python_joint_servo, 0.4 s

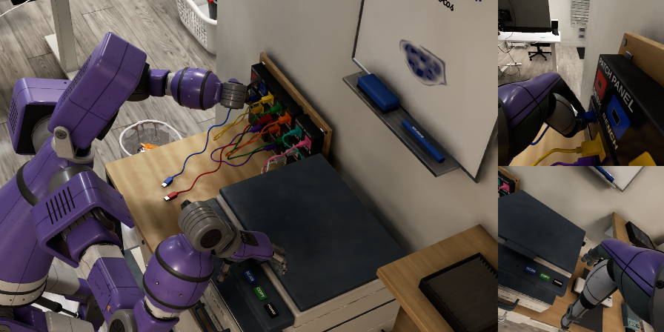R joints 63 87 30 99 -89 115 -172, 339 -482 459, 0 0 -100, 100 0 0, 96, tips 15 -12 123, 21 106 124, 4 106 125, -13 107 122. L joints 102 35 -72 77 24 -101 147, 683 320 168, 59 13 -80, 22 -98 0, 1, tips 11 -36 123, 15 -60 126, 7 -45 63, -10 -43 56. Torso joints 364. Base. Camera -61 -1308 1675, 30 64 -71, 92 -38 4
right.servo_j([1.096, 1.522, 0.523, 1.725, -1.552, 2.005, -2.998])
right.gripper.move(0.096)
right.move_thumb(0.015, -0.012, 0.123)
right.move_index(0.021, 0.106, 0.124)
right.move_middle(0.004, 0.106, 0.125)
right.move_ring(-0.013, 0.107, 0.122)
left.servo_j([1.789, 0.612, -1.262, 1.335, 0.411, -1.769, 2.572])
left.gripper.move(0.001)
left.move_thumb(0.011, -0.036, 0.123)
left.move_index(0.015, -0.060, 0.126)
left.move_middle(0.007, -0.045, 0.063)
left.move_ring(-0.010, -0.043, 0.056)
torso.move(0.364)
base.move(0.000, 0.000, 0.000)

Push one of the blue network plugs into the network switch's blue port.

right.servo_j([1.096, 1.529, 0.521, 1.723, -1.546, 2.000, -2.997])
left.servo_j([1.792, 0.693, -1.290, 1.438, 0.438, -1.695, 2.530])
left.gripper.move(0.002)
left.move_thumb(0.010, -0.035, 0.122)
left.move_index(0.016, -0.061, 0.126)
torso.move(0.363)
base.move(0.000, 0.000, -0.001)
